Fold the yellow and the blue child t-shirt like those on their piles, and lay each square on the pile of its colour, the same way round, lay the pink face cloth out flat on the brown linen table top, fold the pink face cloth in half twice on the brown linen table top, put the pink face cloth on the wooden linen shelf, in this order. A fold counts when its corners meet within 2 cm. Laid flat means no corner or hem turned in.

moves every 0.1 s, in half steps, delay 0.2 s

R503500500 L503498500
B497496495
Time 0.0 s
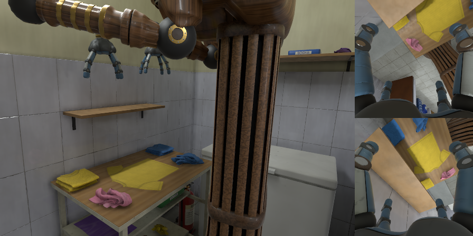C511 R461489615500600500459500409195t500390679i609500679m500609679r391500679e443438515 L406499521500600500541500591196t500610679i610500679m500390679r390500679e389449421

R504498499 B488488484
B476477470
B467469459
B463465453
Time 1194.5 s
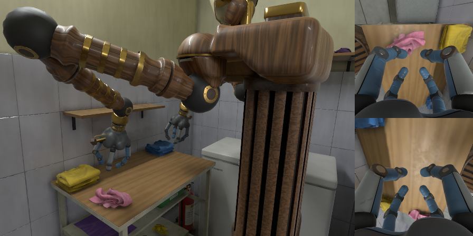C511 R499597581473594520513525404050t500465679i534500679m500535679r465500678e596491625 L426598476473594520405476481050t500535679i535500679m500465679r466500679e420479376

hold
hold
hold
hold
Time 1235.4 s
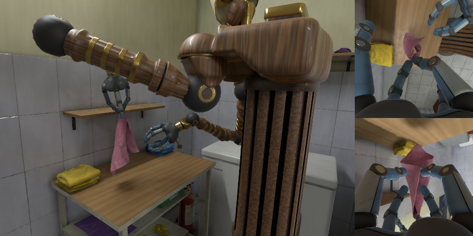C511 R462591533412547489476438425050t500465679i535500679m500534679r465500678e608599583 L426543521513598517593483531000t500509679i616500677m508490678r384500677e414475405

R489504476501520504500
R487504477500518503500
R485506481500514503500
R476512489
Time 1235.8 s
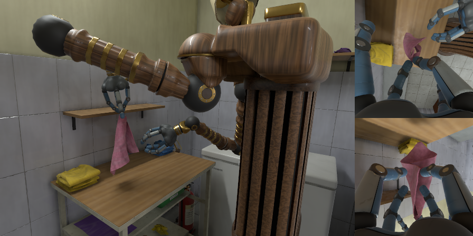C511 R459592528410544502467437430050t500465679i535500679m500534679r465500678e602610569 L426543521513598517593483531000t500509679i616500677m508490678r384500677e414475405

R468516498500502500500
R464518503e475514474
R464520506e477514475
R465518505e478510482
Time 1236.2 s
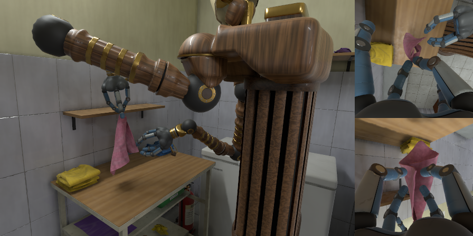C511 R452595526410544506464437431050t500465679i535500679m500534679r465500678e597614563 L426543521513598517593483531000t500509679i616500677m508490678r384500677e414475405

R471512505e480506485
R484506502
hold
hold
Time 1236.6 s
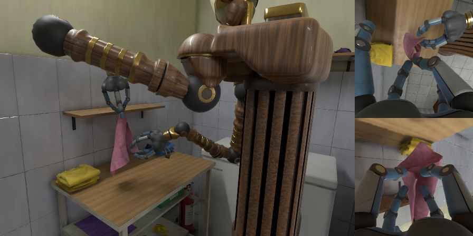C511 R444599527410544506464437431050t500465679i535500679m500534679r465500678e593615560 L426543521513598517593483531000t500509679i616500677m508490678r384500677e414475405

hold
hold
hold
Rt500502500i498500500m500498500r501500500
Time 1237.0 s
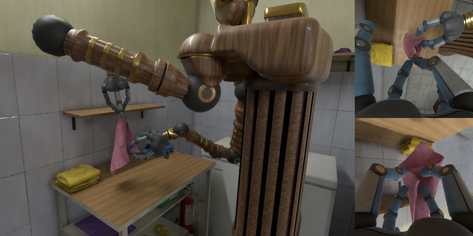C511 R444599527410544506465436431050t500465679i535500679m500534679r465500678e593615560 L426543521513598517593483531000t500509679i616500677m508490678r384500677e414475405

Rt500505500i495500500m500495500r504500500
hold
Rt500505500i495500500m500495500r504500500
Rt500505500i495500500m500495500r504500500
Rt500505500i495500500m500495500r504500500
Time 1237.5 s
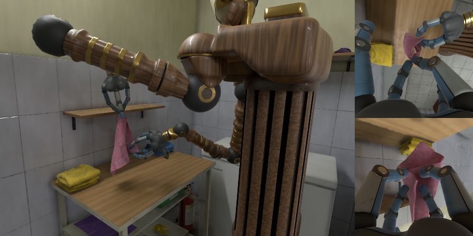C511 R444599527410544506465436431040t500470679i530500679m500530679r469500678e593615560 L426543521513598517593482531000t500509679i616500677m508490678r384500677e414475405

Rt500505500i495500500m500495500r504500500
Rt500505500i495500500m500494500r504500500
Rt500505500i495500500m500494500r504500500
Rt500505500i495500500m500494500r504500500
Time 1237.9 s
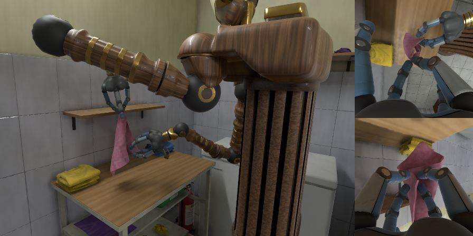C511 R444599527410544506465436431028t500476679i525500679m500524679r473500679e593615560 L426543521513598517593482531000t500509679i616500677m508490678r384500677e414475405

Rt500505500i495500500m500494500r505500500
Rt500505500i495500500m500494500r505500500
Rt500505500i494500500m500494499r505500500
Rt500505500i494500500m500494499r505500500
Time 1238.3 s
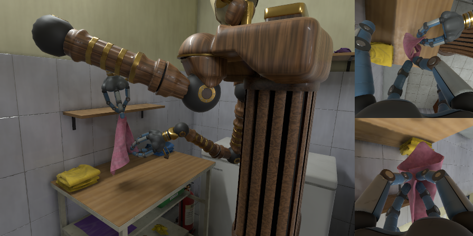C511 R444599527410544506465436431015t500482679i519500679m500517680r478500679e593615560 L426543521513598517593483531000t500509679i616500677m508490678r384500677e414475405

Rt500505500i494500500m500494500r505500500
Rt500506500i493500499m500495500r505500500
Rt500507499i492500498m500494499r506500499
Rt500508498i496499498m499491500r507501499
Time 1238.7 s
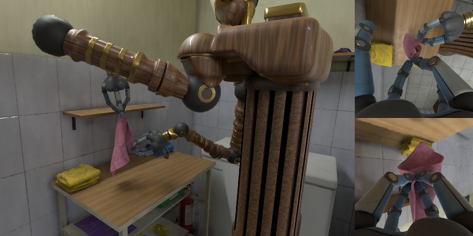C511 R444599527410544506465436431007t500486680i515501681m501513680r482499680e593615560 L426543521513598517593483531000t500509679i616500677m508490679r384500677e414475405

Rt500504498m499491500r507501499
Rm499495498r508501498
R503500500m499497496r510502498
Rt500505497i495498497m499494496r506502497
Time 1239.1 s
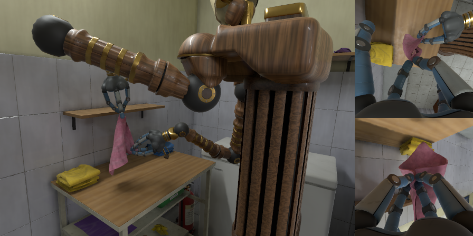C511 R444599527410544506465436431004t500487681i516502681m501511683r484498681e593615560 L426543521513598517593483531000t500509679i616500677m508490679r384500677e414475405

Rt500508496i489498494m498485494r511501494
Rt500512494i483498491m498479491r516501490
Rt500514492i480498489m498476488r520502488
hold
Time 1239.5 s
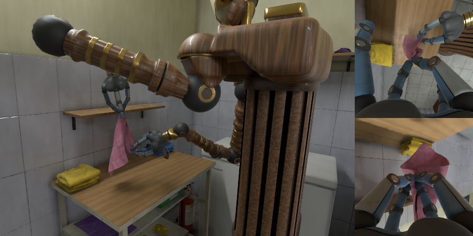C511 R444599528410544506465436431002t500488680i515502680m502510682r486497681e593615560 L426543521513598517593482531000t500509679i616500677m508490679r384500677e414475405

Rr518504489
hold
hold
hold
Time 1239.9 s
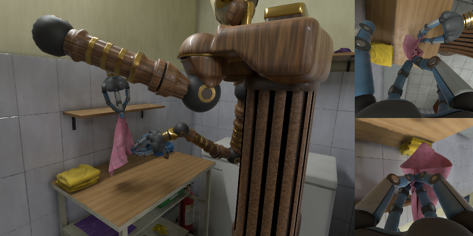C511 R444599528410544506465436431001t500488680i514502680m502509682r487496680e593615560 L426543521513598517593482531000t500509679i616500677m508490679r384500677e414475405

hold
hold
hold
hold
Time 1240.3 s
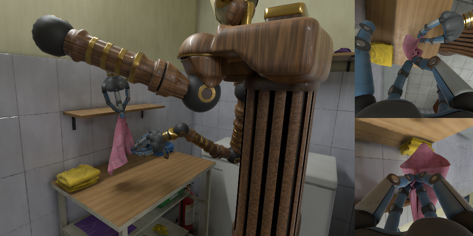C511 R444599528410544506465436431001t500488680i514502680m502509682r487496680e593615560 L426543521513598517593482531000t500509679i616500677m508490679r384500677e414475405

hold
hold
hold
hold
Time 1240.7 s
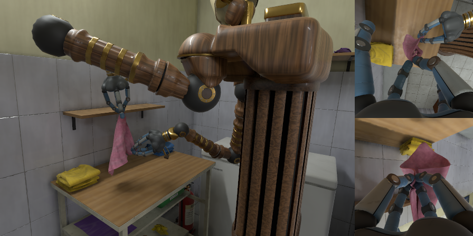C511 R444599528410544506465436431001t500488680i514502680m502509682r487496680e593615560 L426543521513598517593482531000t500509679i616500677m508490679r384500677e414475405

hold
hold
hold
hold
hold
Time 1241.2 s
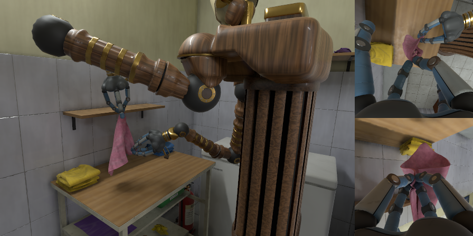C511 R444599528410544506465436431001t500488680i514502680m502509682r487496680e593615560 L426543521513598517593482531000t500509679i616500677m508490679r384500677e414475405

R503500500
hold
R503500500
hold
R503500500
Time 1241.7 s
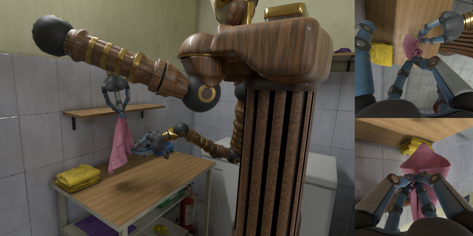C511 R444599528410543506465436431001t500488680i514502680m502509682r487496680e593615560 L426543521513598517593482531000t500509679i616500677m508490679r384500677e414475405

hold
hold
hold
hold
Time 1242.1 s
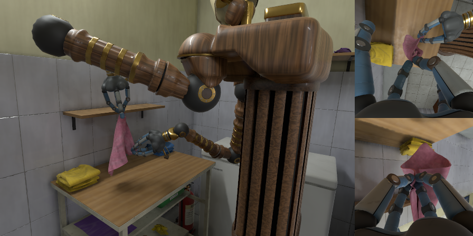C511 R444599528410543506465436431001t500488680i514502680m502509682r487496680e593615560 L426543521513598517593482531000t500509679i616500677m508490679r384500677e414475405

R508496504502498499500 L504498499501502502500
R512492506503496495500 L504498499502508503500
R515492509505496493500 L503498500504512505500
R514492512505494493500 L503498500502514506500
R514490512505494493500 L503498500501514504500
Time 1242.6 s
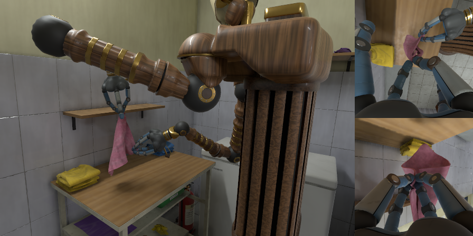C511 R446598529411546505464439429001t500488680i514502680m502509682r487496680e593614563 L426543521512598518595484526000t500509679i616500677m507490679r384500677e414476405

R516488513505494493500 L504498502501516504500e498504507
R516490513504494492500 L506498501501518504500
R515488516504494492500 L506498501502518506500
R515488516507494492500 L503500500502518506500
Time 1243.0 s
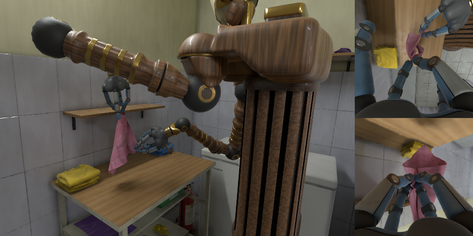C511 R449596532414551503465444425001t500488680i514502680m502509682r487496680e592611568 L427543521510598517598487513000t500510679i616500677m507490679r384500677e414476405

R515488516507492492500e490484526 L503502500501520504500
R516486518505492491500 L506502501501522504500
R515484519507492489500 L506500501502522506500e498504504
R513484520507492489500 L504500499502522506500
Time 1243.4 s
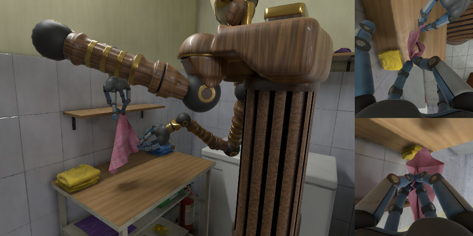C511 R452594535417556500465449421001t500488680i514502680m502509682r487496680e591608575 L427543521509598517600491498000t500510679i616500677m506490679r384500677e413478406

R513484520507492489500 L504502499502522506500
R513484520507492489500 L503502500502522506500
R512482521507492489500 L503502500501524507500
R511482524507490489500 L503502500501526507500
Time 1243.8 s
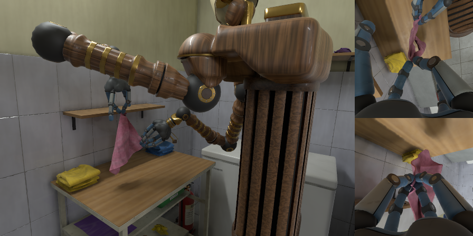C511 R455591540422563499467457416001t500488680i514502680m502509682r487496680e588601583 L427544522508598517598496480000t500510679i616500677m506490679r384500677e413479406

R511482524507490489500 L504504502502524506500
R509484524508492488500 L503504500501524507500e497508505
R507484522508490488500 L504504499501526507500
R507482525508490488500 L504506499501526507500
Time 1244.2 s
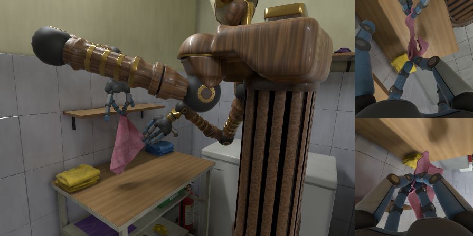C511 R457588545428569497469464412001t500488680i514502680m502509682r487496680e584593593 L427545522506598516592501462000t500510679i616500677m505490679r384500677e412481407

R508484527508490488500 L504506499501526507500
R505484526507490489500 L503506500501528507500e498506507
R504484525507490489500 L506508501501528507500
R503482526508490488500 L506508501501526507500
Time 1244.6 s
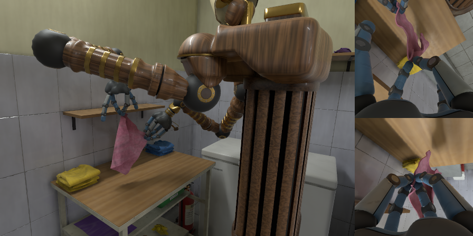C511 R458585551434575496473472408001t500488680i514502680m502509683r487496680e581584601 L427547522504599516582506443001t500510679i616500677m505490679r384500677e411483408

R501482524508490488500 L503508500502526506500
R499484524508492488500 L503508500501528507500
R499484524508492488500 L504508499501528507500
R499482524508490488500 L504508499501526507500
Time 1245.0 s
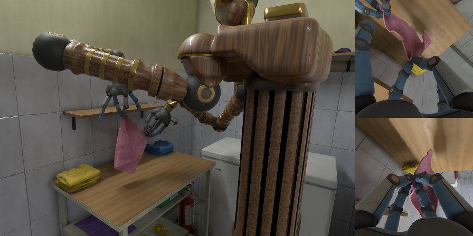C511 R459581557442581497478480404001t500488680i514502680m501509683r487496680e577574608 L428549523502599516568510427001t500510679i616500677m504490679r384500677e411486409

R496482524508490488500 L502510499501526507500e498508507
R496484521508490488500 L504512499501528507500e498508507
R499484518508490488500 L504510499501526507500e498508507
R504484515508490488500 L503510500499526506500
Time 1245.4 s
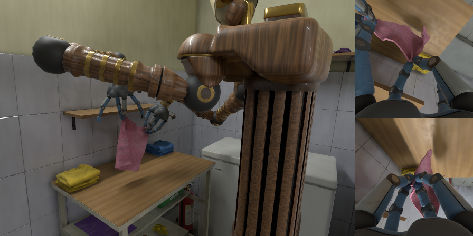C511 R458578562449586498484488402001t500488680i514502680m501509683r487496680e572564613 L428552523500599516550513415001t500510679i616500677m504489679r384500677e410488409

R507484509508490488500 L503510500499526506500
R506486508508492488500 L504512499499526508500
R505484506507492489500 L503512498499524508500
R508484507507492489500 L503514498499524506500
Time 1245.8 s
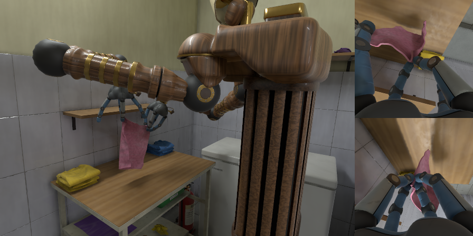C511 R459575565457591500491496401001t500488680i514502680m501509683r487495680e568556616 L428555523498599515531515406001t500510679i616500677m503489679r384500677e410490410

R507486505507490489500 L503514500499524506500
R504486505508490488500e480456511 L503512500499524506500e502506509
R504486505507492489500e483446514 L504512499499524506500
R505486503508492491500e488446514 L504512499499522506500
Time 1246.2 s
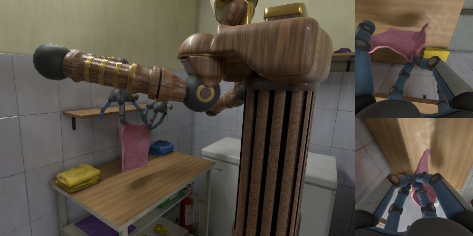C511 R460573567465594503498502400002t500488680i514502680m501509683r487495680e564548618 L428558523497599515512515402001t500510679i616500677m503489679r384500677e409492411

R504488502508492491500e486448511 L504512499499522506500
R504488502505494491500e483448508 L503510500499522506500
R501488502505494491500e486450508 L503512500499520506500
R501490502505492491500e482452504 L503512500498518504500
